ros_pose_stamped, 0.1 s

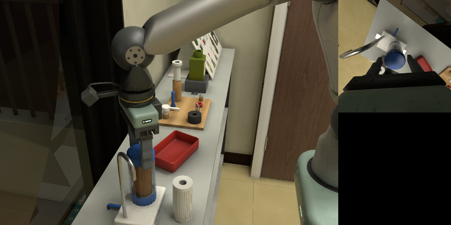R 507 232 151, 0 0 -100, 59 -81 0, 71. Camera 317 754 559, 21 -84 -49, -97 -23 -1
pose: {position: {x: 0.5073, y: 0.2322, z: 0.1509}, orientation: {x: 0.951, y: 0.308, z: 0.001, w: 0.001}}
gripper: {position: 0.0710}

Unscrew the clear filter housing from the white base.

pose: {position: {x: 0.5073, y: 0.2321, z: 0.1438}, orientation: {x: 0.952, y: 0.306, z: 0.001, w: 0.001}}
